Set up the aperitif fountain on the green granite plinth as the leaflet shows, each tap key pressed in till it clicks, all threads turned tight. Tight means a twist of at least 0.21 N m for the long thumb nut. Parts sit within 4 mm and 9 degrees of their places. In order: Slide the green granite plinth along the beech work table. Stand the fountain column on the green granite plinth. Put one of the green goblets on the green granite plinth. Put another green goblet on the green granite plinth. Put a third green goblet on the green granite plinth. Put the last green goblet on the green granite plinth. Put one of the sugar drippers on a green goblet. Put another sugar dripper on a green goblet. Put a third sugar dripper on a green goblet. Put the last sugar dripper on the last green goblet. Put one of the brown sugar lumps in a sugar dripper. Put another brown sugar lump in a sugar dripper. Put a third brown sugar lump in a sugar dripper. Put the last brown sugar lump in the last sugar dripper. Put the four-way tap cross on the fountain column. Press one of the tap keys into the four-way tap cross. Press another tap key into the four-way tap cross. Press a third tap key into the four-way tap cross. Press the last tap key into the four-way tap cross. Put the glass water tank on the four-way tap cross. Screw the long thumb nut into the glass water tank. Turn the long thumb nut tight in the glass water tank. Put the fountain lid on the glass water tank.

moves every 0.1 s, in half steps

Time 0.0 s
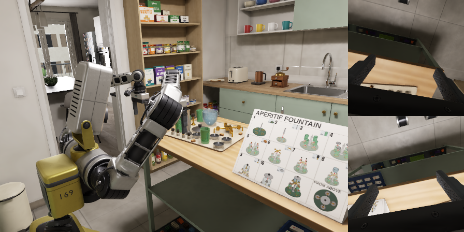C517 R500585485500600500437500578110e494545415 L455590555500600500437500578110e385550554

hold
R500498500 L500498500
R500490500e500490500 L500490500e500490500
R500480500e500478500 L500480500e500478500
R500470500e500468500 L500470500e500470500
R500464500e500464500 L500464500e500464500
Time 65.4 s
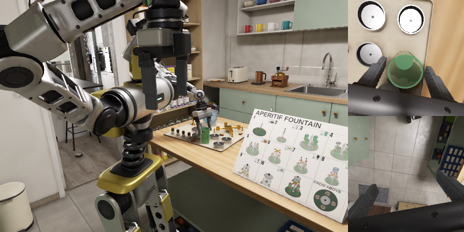C517 R499526363500600500547500588110e435502351 L543622567513598484423500437072e474530578

hold
hold
L500500500500500500482
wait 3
L500500500500500500497
hold
hold
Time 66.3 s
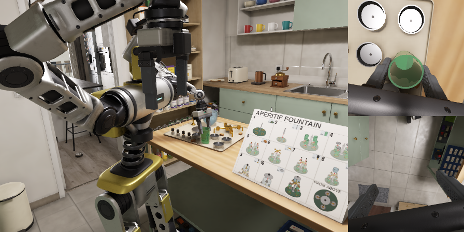C517 R499526363500600500547500588110e435502351 L543621567513598484423500437056e474530578

L500472500
L502438499
L511412490
L526398480e492474490
L549410463e520482503
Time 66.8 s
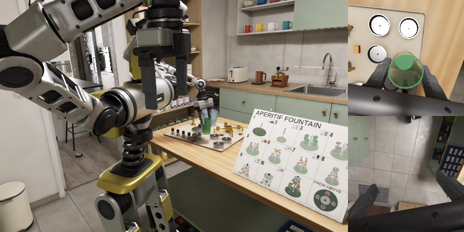C517 R499526363500600500547500588110e435502351 L545604565513598484423500437056e471524576

L568432449e556488514
L584458436e585496521
L592480430e604506522
L595492427e613516518
L594496429e615526510
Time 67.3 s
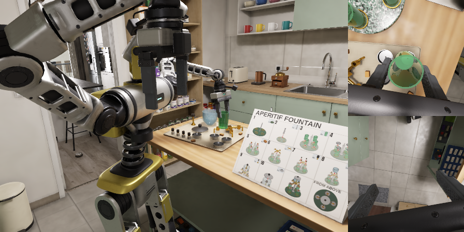C517 R499526363500600500547500588110e435502351 L568593548513598484423500437056e495524581

L594496431e617538500
L598496432
L600496436
L601498441
L605498450
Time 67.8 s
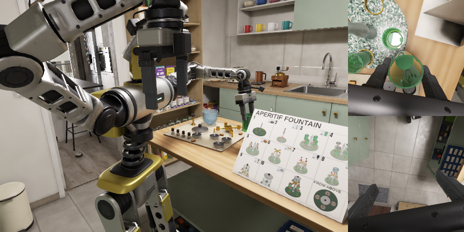C517 R499526363500600500547500588110e435502351 L595592530512598484423499437056e527538577

L611496460
L614496475
L614500487
L612512497
L604530503
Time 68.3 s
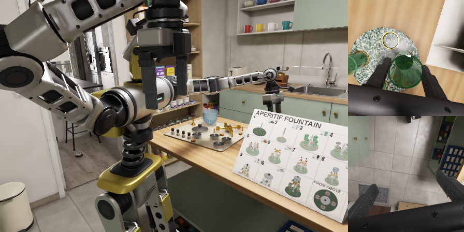C517 R499526363500600500547500588110e435502351 L626593524512598483423499436056e553555557

L583562506
L558586506
L533582508
L515562508
L505532505
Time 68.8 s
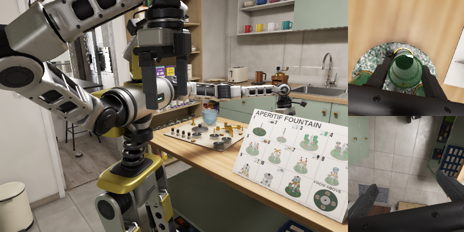C517 R499526363500600500547500588110e435502351 L639613524512598483423499437056e561561544

L501510502
hold
L500498502
hold
L500508502
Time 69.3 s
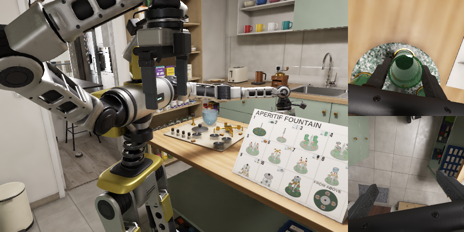C517 R499526363500600500547500588110e435502351 L640614525513598484423500437056e561561544

L500516502
L500516502500500502500
L500512500
L500506498
L500504500500500500512
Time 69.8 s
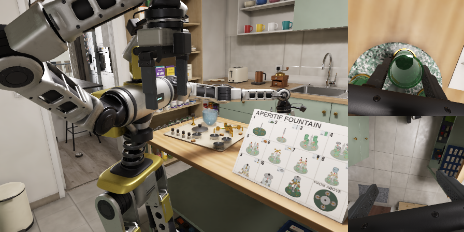C517 R499526363500600500547500588110e435502351 L640618525512598483423499437056e561562543

L500502500
hold
hold
hold
hold
L500466500
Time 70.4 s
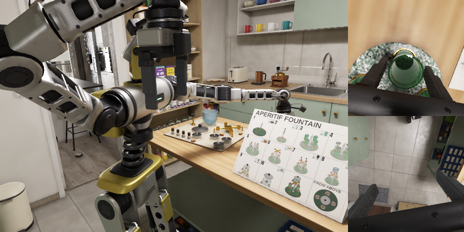C517 R499526363500600500547500588110e435502351 L639617525512598483423499437068e561562543

L498430501
L489402503500502500500
L472392503500508500500
L438414507500518500500
L404448513500528500500
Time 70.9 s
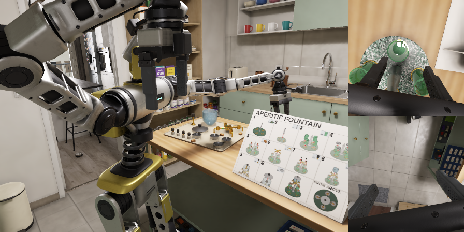C517 R499526363500600500547500588110e435502351 L630593526512598483417500444068e557555552

L384490518500534502500
L377520521500538502500
L380536528500538502500
L383540539500540502500
L387540548498540501500e406422547
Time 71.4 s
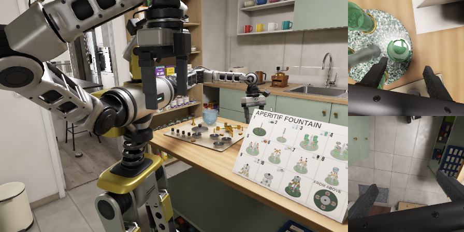C517 R499526363500600500547500588110e435502351 L598599534505598481403500477068e533541575

L393542558498540501500e409432533
L399542567498538501500e419444521
L401542574500538502500e427452513
L404540579500538500500e430460507
L408538580500538500505e435470504
